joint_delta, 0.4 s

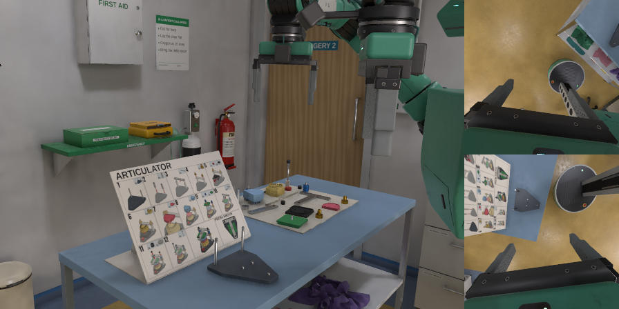R joints 136 7 -106 84 -44 88 -16, 497 65 476, 0 0 -100, -100 8 0, 110. L joints 25 119 1 117 127 -101 24, 343 465 460, 0 0 -100, 0 -100 0, 110. Torso joints 702. Base. Camera 409 1002 540, 21 -96 -21, -98 -22 3

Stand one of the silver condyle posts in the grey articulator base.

R500498500499500500500500 L501499498499499499499500 B489432539
